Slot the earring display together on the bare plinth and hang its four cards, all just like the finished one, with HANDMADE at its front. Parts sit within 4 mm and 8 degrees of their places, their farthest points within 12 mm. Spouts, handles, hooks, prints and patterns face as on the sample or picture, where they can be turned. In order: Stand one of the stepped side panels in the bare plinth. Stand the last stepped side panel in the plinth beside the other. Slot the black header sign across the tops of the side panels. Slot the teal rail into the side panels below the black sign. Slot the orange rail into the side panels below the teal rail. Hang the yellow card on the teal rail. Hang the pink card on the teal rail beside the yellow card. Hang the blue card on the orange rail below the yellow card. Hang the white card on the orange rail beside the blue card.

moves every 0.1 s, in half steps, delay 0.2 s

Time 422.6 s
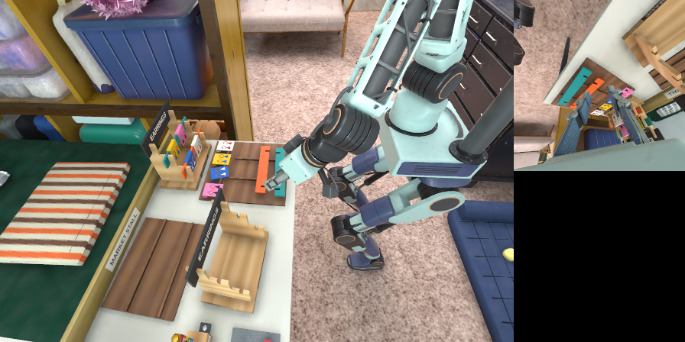C552 R505634350463588529427492432040e576520383

R504514537478530493500
R505514536477528492500
R504516537479530491500
R504514537481530490500
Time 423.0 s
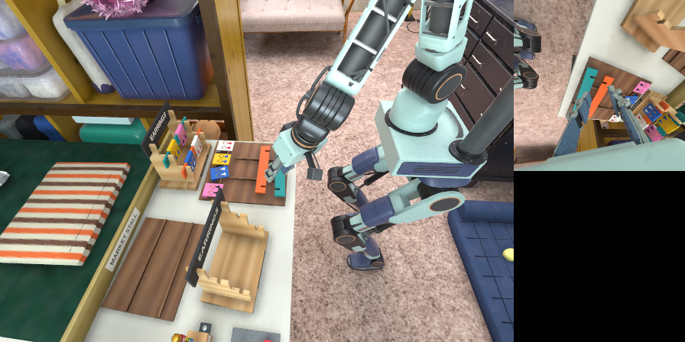C552 R506637358474594520413486453040e578519389

R504516537481532490500
R502516538481532490500
R502518538482532487500
R503518535484532486500
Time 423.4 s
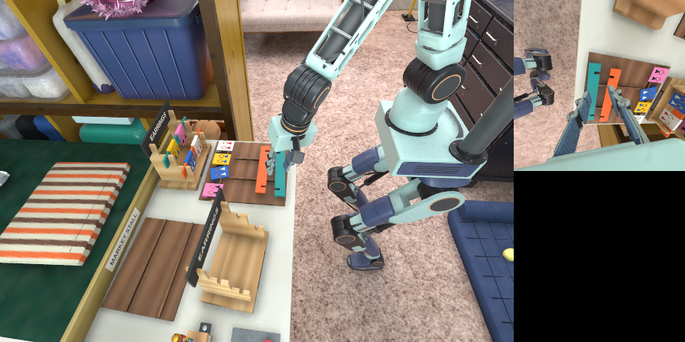C552 R507640365484598512404488474040e577518394

R504520532486532487500
R503524528487528489500
R502526521489524488500
R501524515493516490500
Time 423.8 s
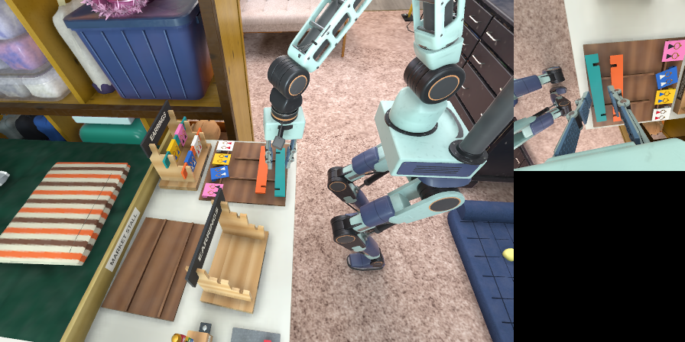C552 R507645372496600503400496498040e572520398

R500518509497510495500
R499508503
hold
hold
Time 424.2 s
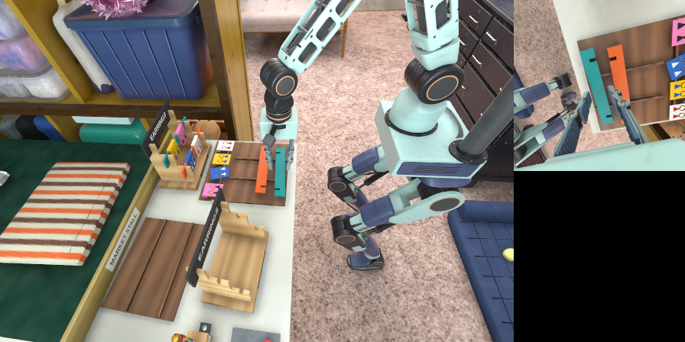C552 R507649374501600500400501507040e569521400

hold
hold
R504514503499498503500
R507526505
R505528504e486506508
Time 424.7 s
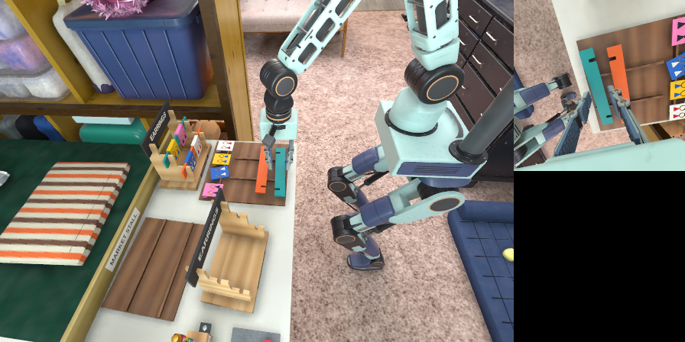C552 R508650374500600500400500506040e569522400

R501524502
R501518502
R502512499
hold
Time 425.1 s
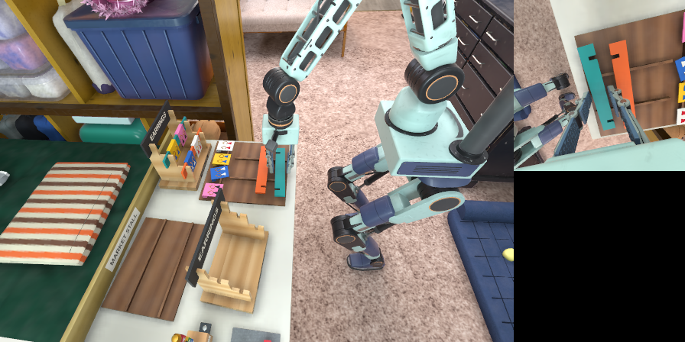C552 R508655375500600500400500506040e566523400

R500502500
R500500500500500500479
hold
hold
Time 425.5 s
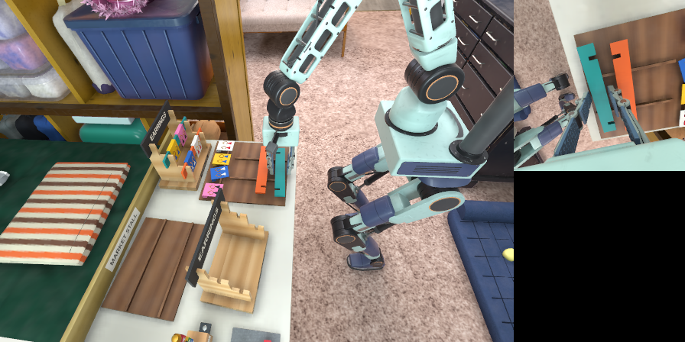C552 R508656375500600500400500506040e565523400

hold
hold
hold
hold
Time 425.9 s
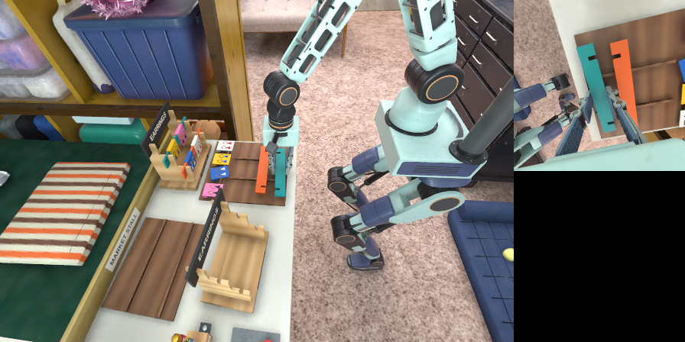C552 R508656375500600500400500506029e565523400

R500490500
R500480500
R500474500
R500476500
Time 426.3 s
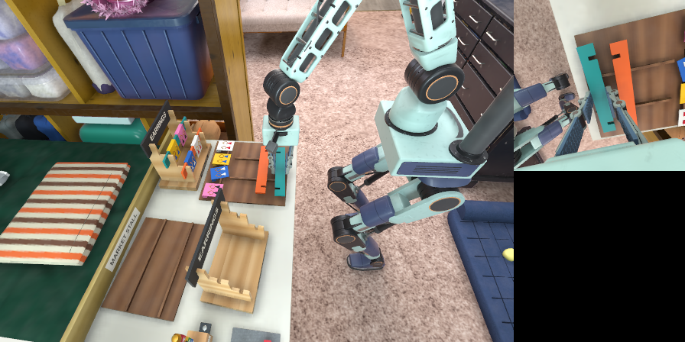C552 R508654375499600500400499506029e567522400

R500482500
R500490500
hold
hold
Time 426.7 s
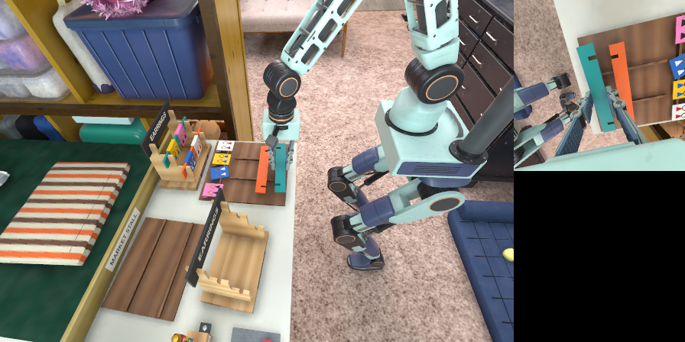C552 R509650375499600500400499506029e569521401

R500500500
hold
R499498498501498502500
R498490496502490504500
R497482495502482508500
R495474491504476512500
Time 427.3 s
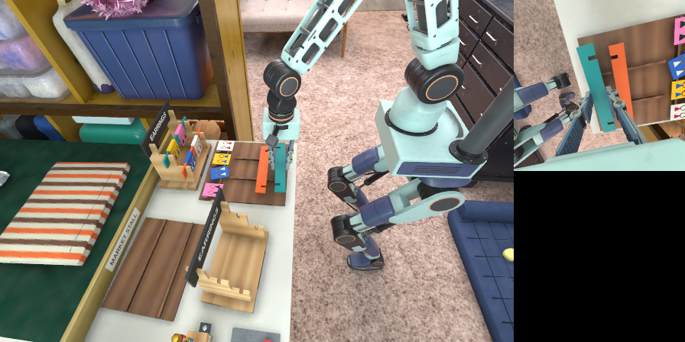C552 R508648375498600501400498501029e570521400

R495470487506470515500
R494470480507466517500
R492472477508466516500
R491474475510466515500
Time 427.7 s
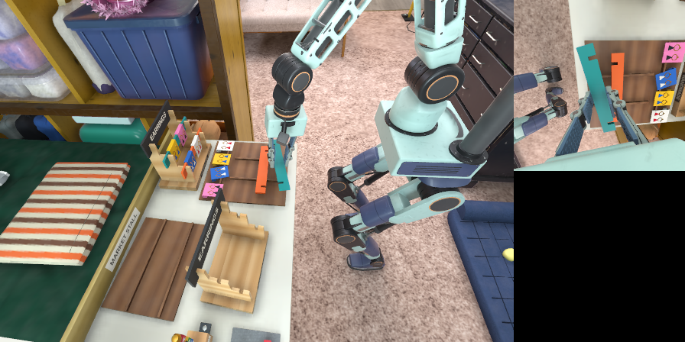C552 R507643372487599502403488481029e577517399

R488474473510466515500
R489476472510466515500
R489478472512466514500
R489478472512468514500
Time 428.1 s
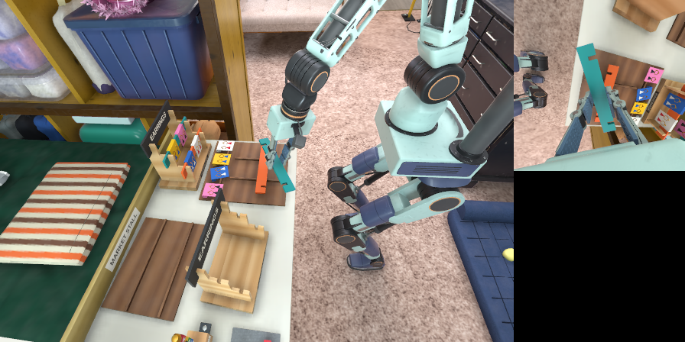C552 R505637366475597505413480455029e582516397

R489480472515468515500
R488480470515468515500
R488480470516470514500
R488480468516470514500
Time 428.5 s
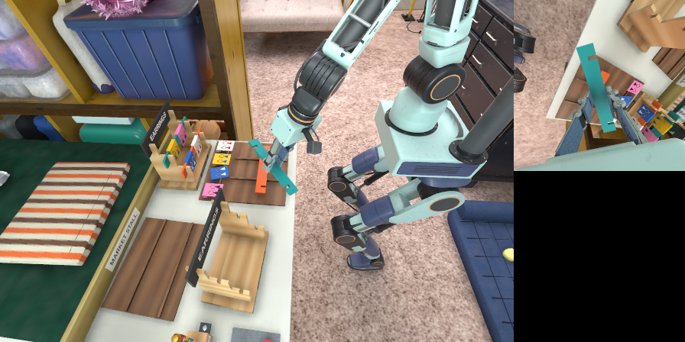C552 R502633360463593508429477433029e585515395

R488482468519468515500
R488482470519470515500
R490484469520470512500
R489484467520470512500
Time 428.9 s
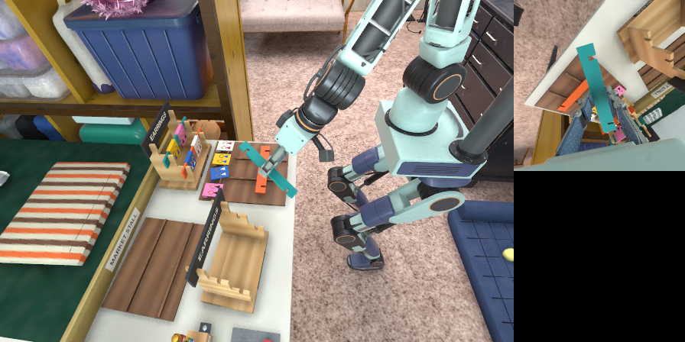C552 R500629353451587510449481416029e586515392

R488484468523472513500
R488484468523472513500
R488484468523472513500
R488484465525474514500
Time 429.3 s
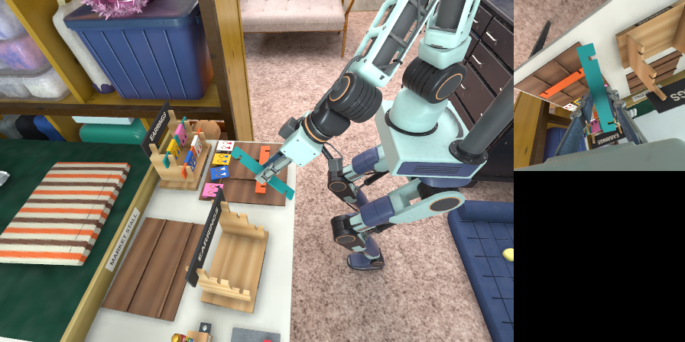C552 R497625346441580512471493405029e585516389

R488486465525474514500
R488486468527476513500
R488486470527476513500
R488486465527476513500
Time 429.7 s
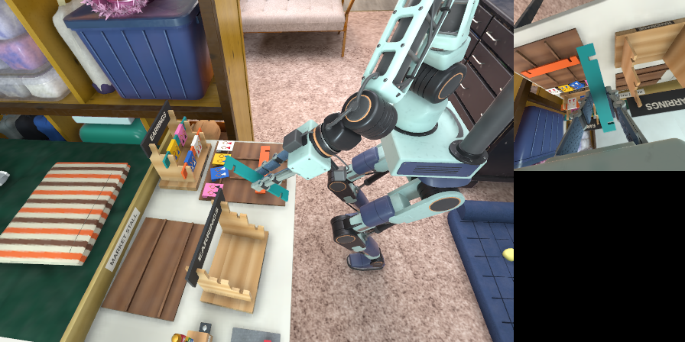C552 R495622339431571515490510401029e583517385

R487488466528478510500
R487488466531478511500
R488488465531478511500
R489490467531480511500
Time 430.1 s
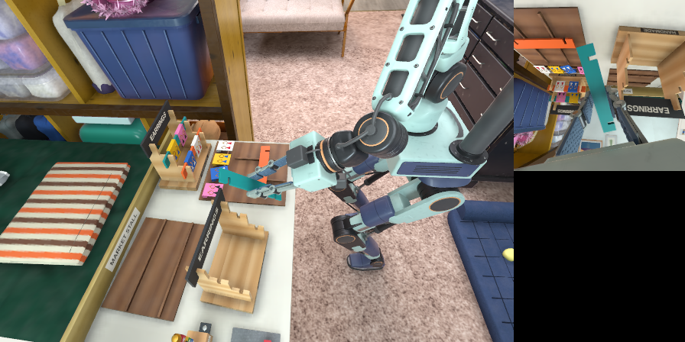C552 R492619330422560516507534406029e579520379

R487490466531482511500e479520473
R487492464532482513500
R488492465533482512500
R488492465533482512500
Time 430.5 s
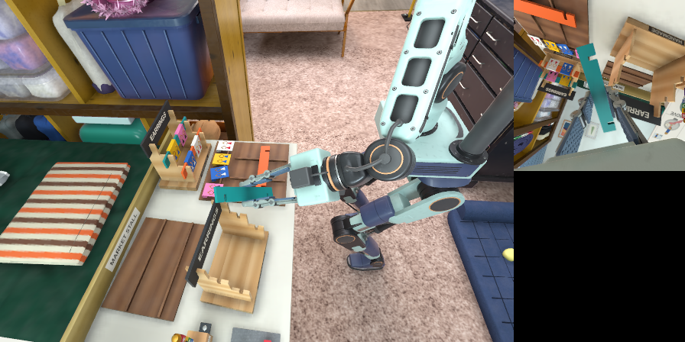C552 R489617324416551518514554417029e575524372

R487492466533484512500
R488494465532486510500
R489496463534486509500
R487498464535488511500
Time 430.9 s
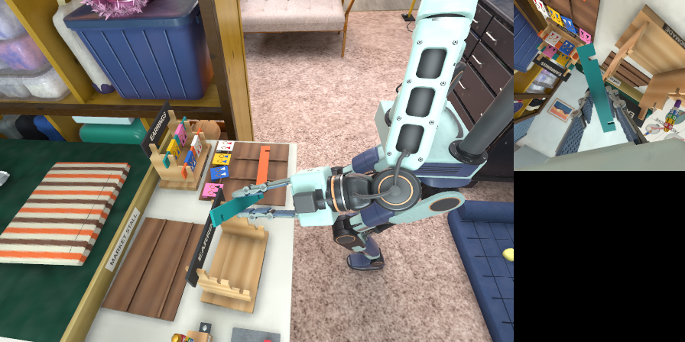C552 R487615316410539519519574436029e572530364

R488500465535488511500
R488504465535490511500
R489506467535490511500
R488512468537492510500
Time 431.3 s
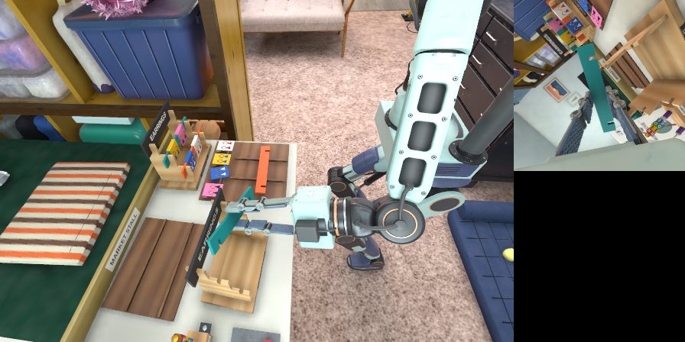C552 R484615308406527520517590459029e570537355

R491516471537492510500
R493524479532494510500
R495528487527496508500
R498526492519496506500
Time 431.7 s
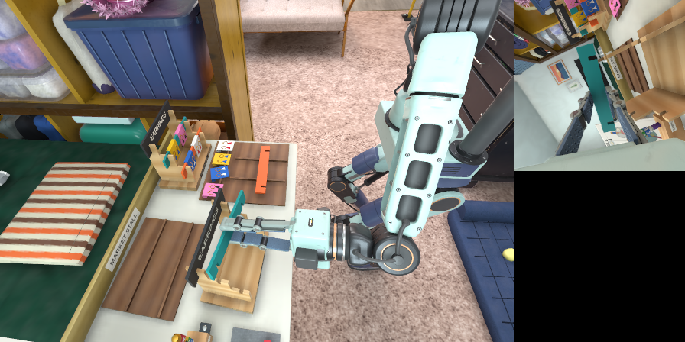C552 R482619302403514520511598486029e569546346

R499520498513498502500
R500508500
hold
hold
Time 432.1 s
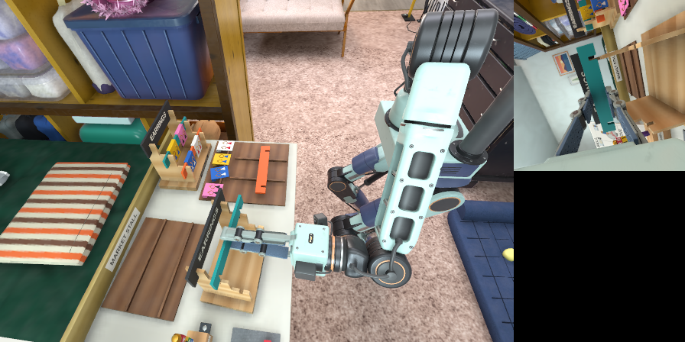C552 R481623301403509520509600496029e568551342

R500500500
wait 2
R499502498499500498500
R497506495498500496500
R497508495
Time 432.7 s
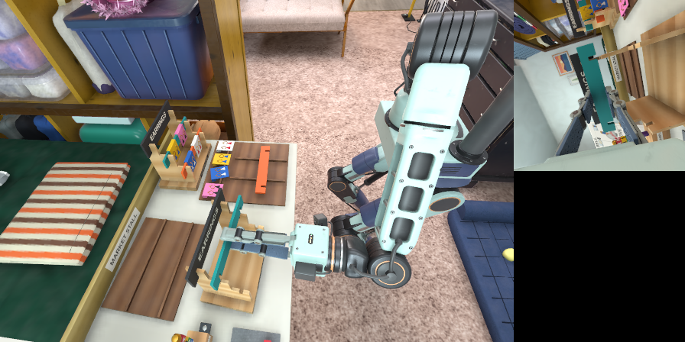C552 R481623301403511520510599496029e568551342

R499510498501498497500
R500510500
R500510500500500500500
R500512500
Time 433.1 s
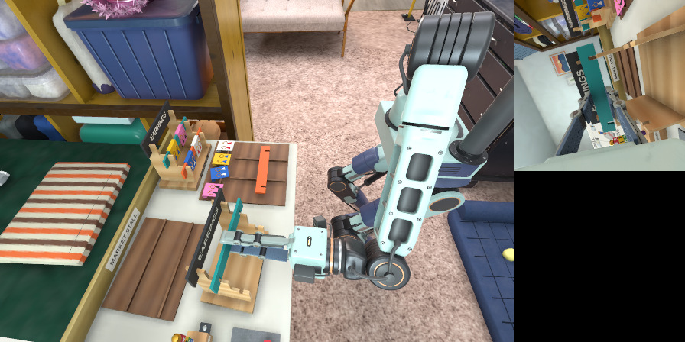C552 R481625300403512519511599496029e567551342

R498512501
R498512501
R498512501
R498512501
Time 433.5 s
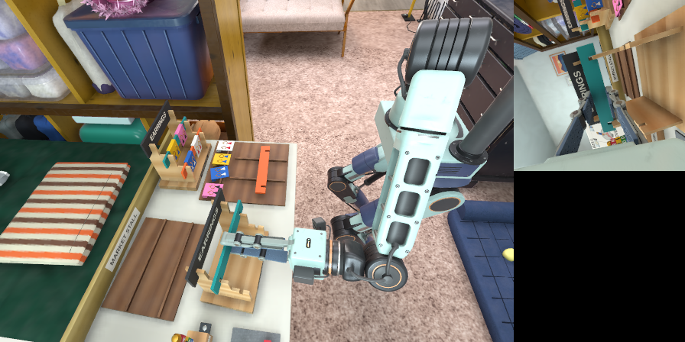C552 R481627300403512520511599496029e567553341

R500512500
R500512500
R500512500
R500512500501500502500
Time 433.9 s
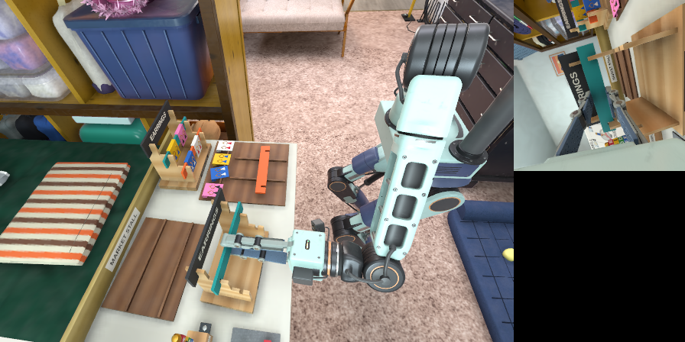C552 R481629300403511520511599496029e566554340

R500512500503500505500
R500512500503500510500
R498512501504500512500
R498512501501500511500
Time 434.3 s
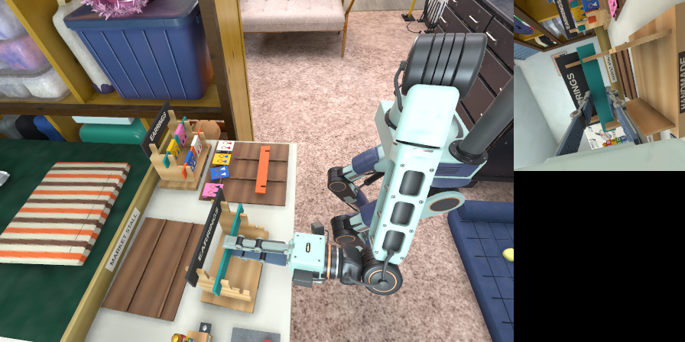C552 R481632300402507520506600497029e566558338

R500512500501500506500
R501510502501500502500
R501512502502500499500
R501514502
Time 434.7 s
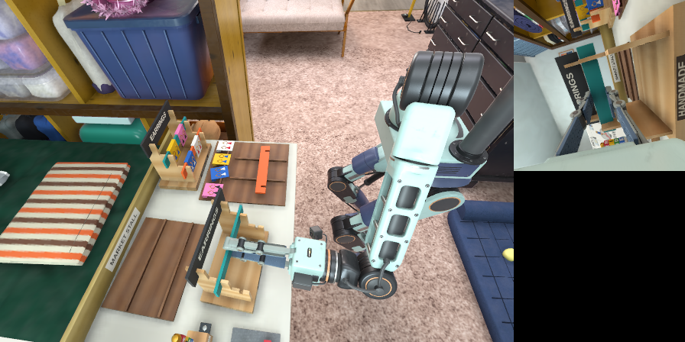C552 R481633300402501520501600500029e566562336

hold
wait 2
R501512502
R501508502
R501504502
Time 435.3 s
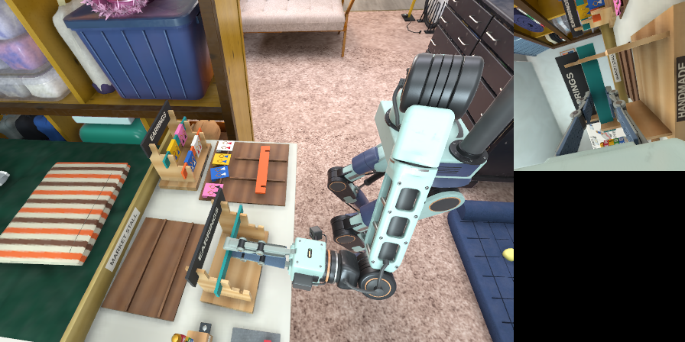C552 R481633300402500520500600500029e566562335

R501502502501500497510
hold
hold
hold
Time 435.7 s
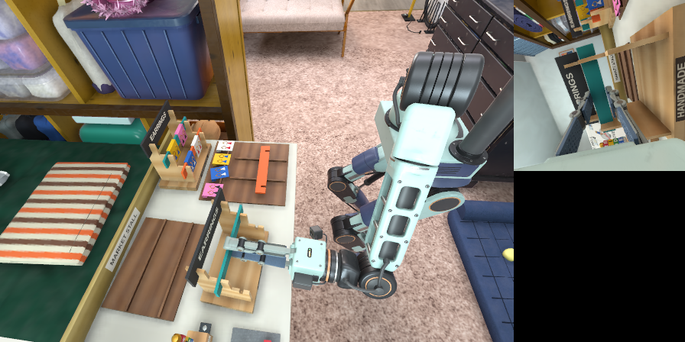C552 R481634301402501520501600500040e566562336

hold
R506500499
R514498497
R524498494
R530498493
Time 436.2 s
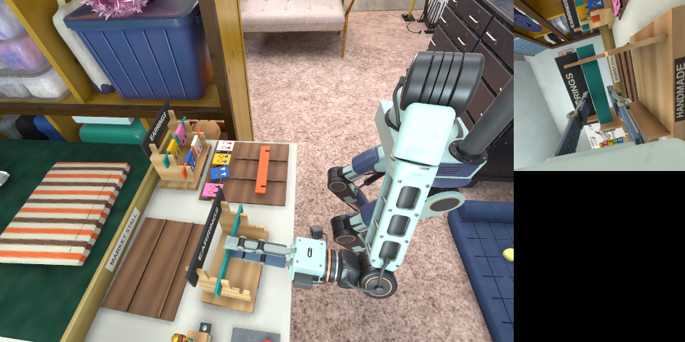C552 R482633301402501520501600500039e567561335

R530496493e506494499
R528494494
R514496497
hold
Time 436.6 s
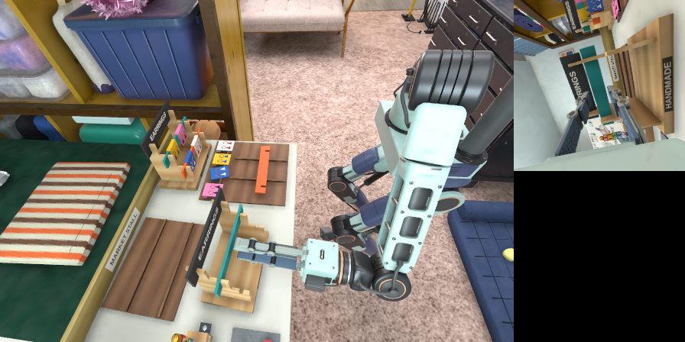C552 R488633299402501520501600500039e569560335

R500500500
hold
R503500501501500497500
R513492502500500491500
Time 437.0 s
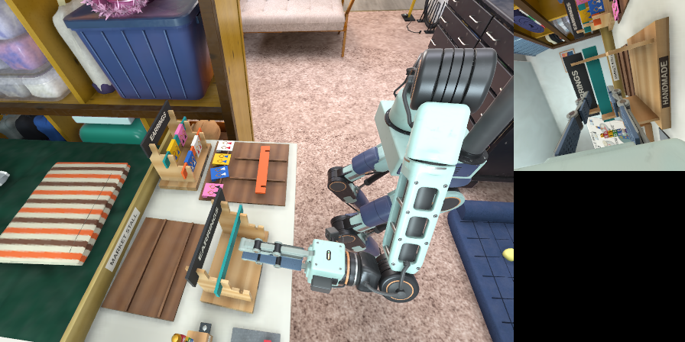C552 R489632299402501520501600500039e569560335

R525482509498500483500
R538478520496500475500
R540478533495500469500
R534484547495500464500
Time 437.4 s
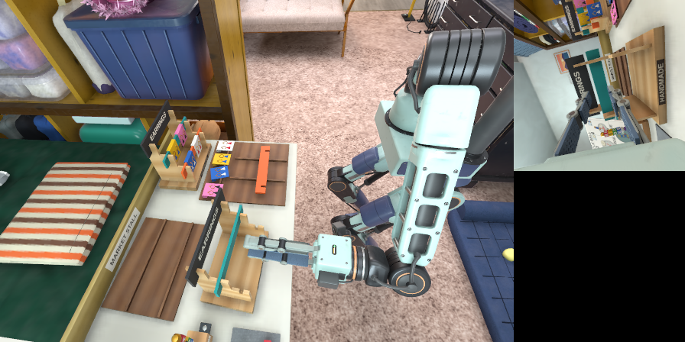C552 R496629302403516519516599498039e571550340

R526490561496500463500
R516498568495502464500
R509504572494502463500
R505510572495500462500
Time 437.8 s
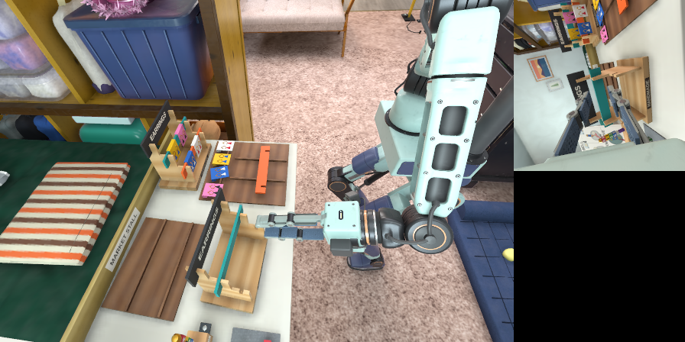C552 R501627313409538518538592495039e574533357

R501510574496500463500
R499512571495500464500
R496516570494500463500
R494516574494500463500
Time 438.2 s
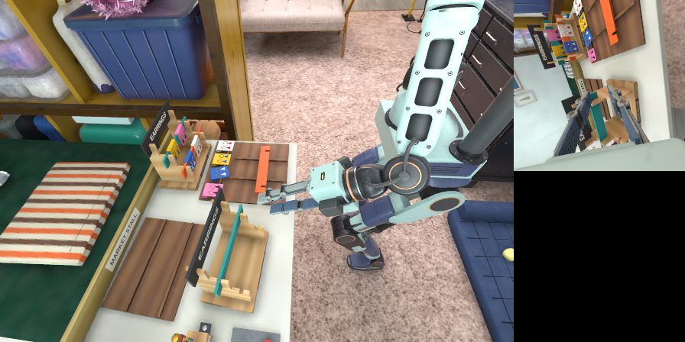C552 R501629329423562516562578493039e577522375

R493518572495498464500
R493518572495498464500
R492520570495498464500
R491520568495498464500
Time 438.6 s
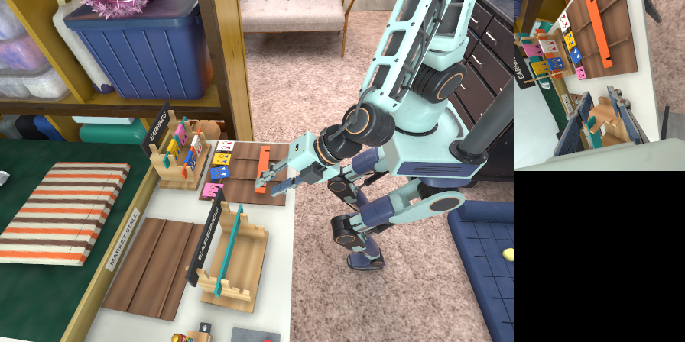C552 R500633345443581512581558490039e581517388

R490522566495498464500
R489524569494498463500
R489526569494498463500
R489528565493496465500
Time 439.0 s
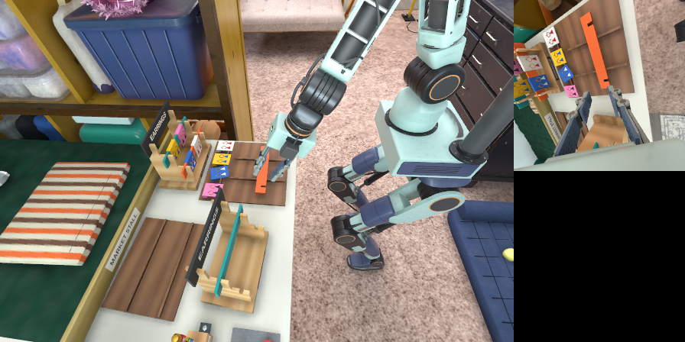C552 R498638360467594507593534489039e576518398

R490530562493496465500
R492532552495498469500
R494534544495498473500e443538542
R496530527498498483500e460530531
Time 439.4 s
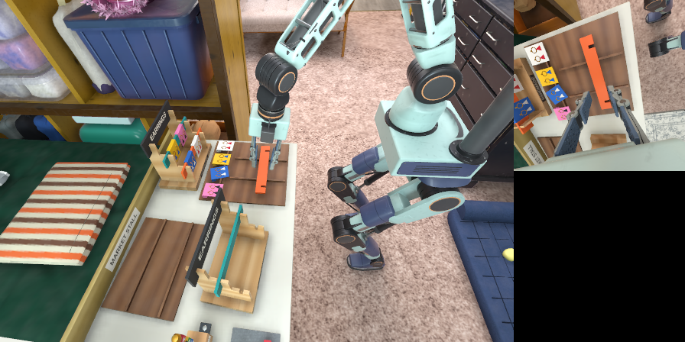C552 R495644373492600502599508489039e564524408

R497522515500500491500e475518513
R498510505
hold
R500500500
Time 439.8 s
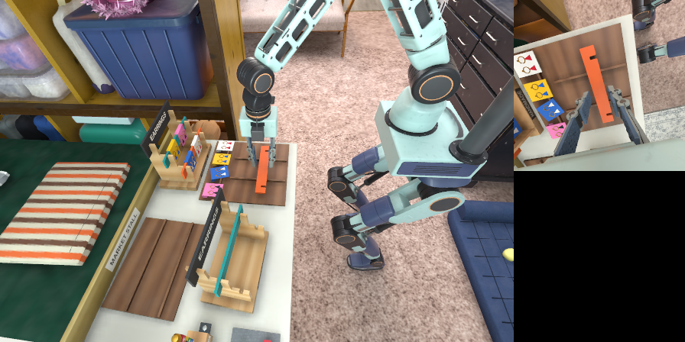C552 R495649377501600500599499490039e557529412

hold
hold
hold
R500512500
R501526502499498503500
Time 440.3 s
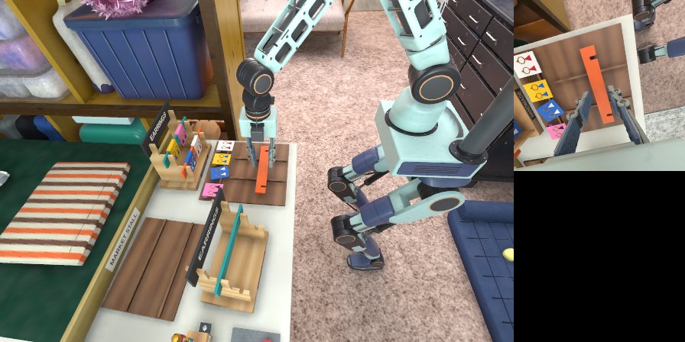C552 R495649377500600500599500490039e558529412

R501530502
R500524500
R501518497
R502512499
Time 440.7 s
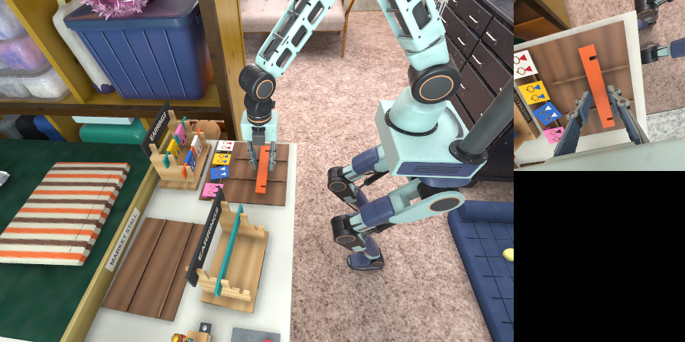C552 R495654378499600500600501491039e555530412

hold
hold
R500500500500500500480
hold
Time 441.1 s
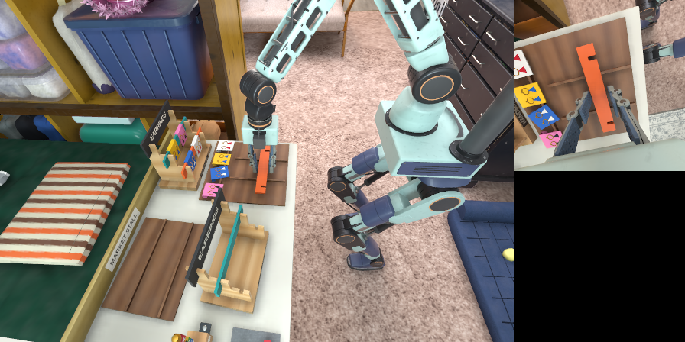C552 R495656377499600500600501491039e555531412

hold
hold
hold
hold
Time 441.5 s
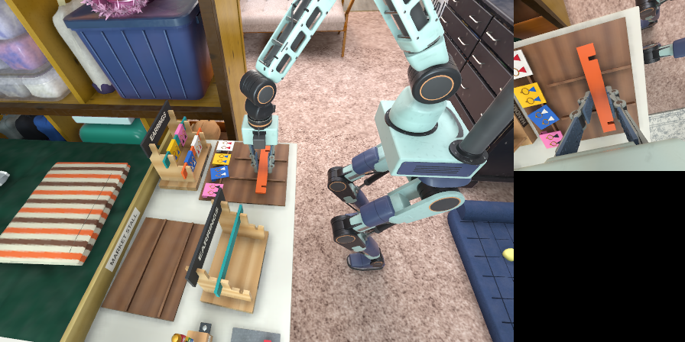C552 R495656377499600500600501491030e555531412

R499498498
R499490498
R500480500
R501474502
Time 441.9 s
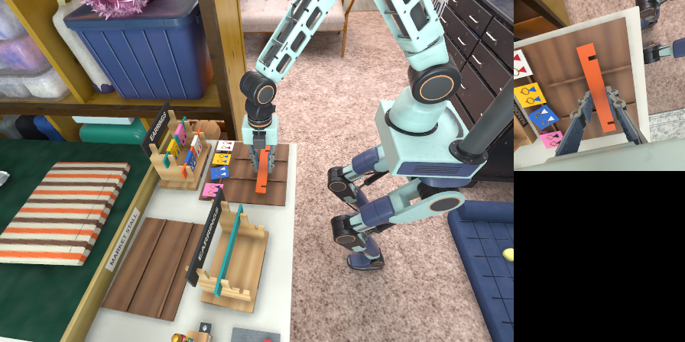C552 R495656377499600500600501491029e555531412

R500476500
R498482501
R500490500
R500496500
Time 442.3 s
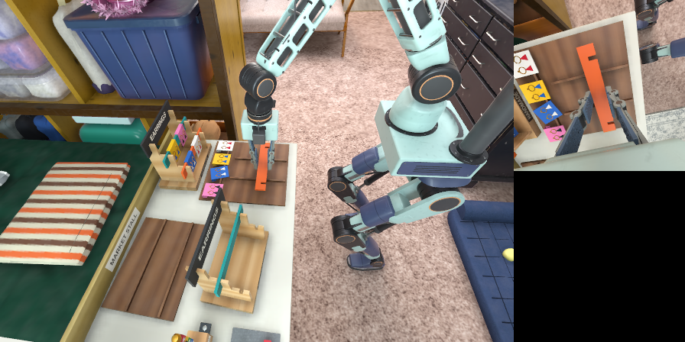C552 R495650377499600500600501491029e558529412

hold
hold
R509484495502502508500
R521468489505502518500
